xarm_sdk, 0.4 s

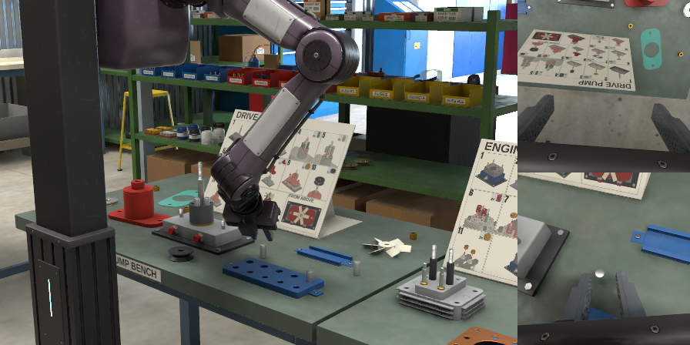R 234 -223 65, 65 29 -70, 41 -91 0, 27. L 504 89 550, 0 0 -100, 0 100 0, 110. Base. Camera -908 -1270 574, 71 66 -23, 68 -74 -1
right.set_servo_cartesian([233.6, -222.5, 64.8, -179.6, -45.7, 23.7])
right.set_gripper_position(207)
left.set_servo_cartesian([503.9, 89.4, 550.2, 179.9, -0.1, 180.0])
left.set_gripper_position(850)
base.move(0.0, 0.0, 0.0)

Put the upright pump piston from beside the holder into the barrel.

right.set_servo_cartesian([238.5, -221.7, 69.8, -180.0, -36.3, 3.0])
left.set_servo_cartesian([504.1, 89.4, 550.1, 180.0, -0.1, 180.0])
base.move(0.1, 0.1, 0.0)
